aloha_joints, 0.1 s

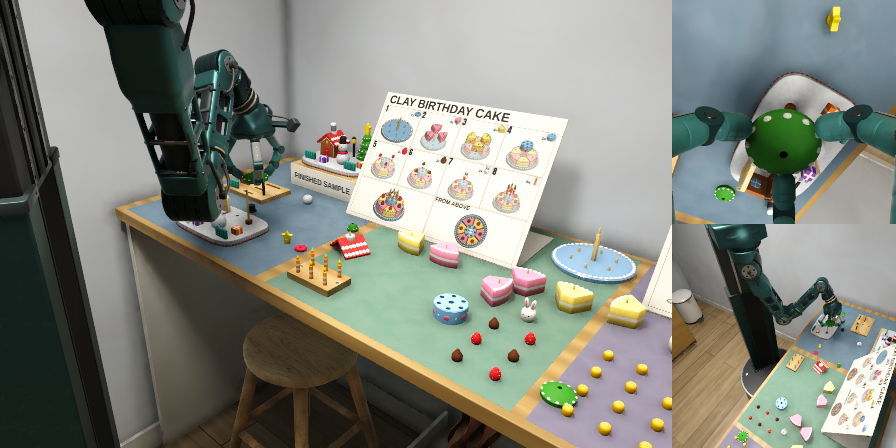R joints -69 15 123 -26 -104 -154, 259 336 118, 1 0 -100, -88 -48 -1, 51, tips 0 -34 141, 29 17 141, -29 17 141. Torso joints 644. Base. Camera 100 -760 498, 27 87 -41, 96 -29 0
[-1.206, 0.261, 2.147, -0.451, -1.810, -2.680, 0.35, 0.000, -0.034, 0.141, 0.029, 0.017, 0.141, -0.029, 0.017, 0.141, 0.644, 0.000, 0.000, 0.000]

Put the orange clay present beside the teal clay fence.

[-1.252, 0.237, 2.154, -0.455, -1.804, -2.652, 0.25, 0.000, -0.032, 0.141, 0.026, 0.014, 0.140, -0.025, 0.015, 0.140, 0.644, 0.000, 0.000, 0.000]
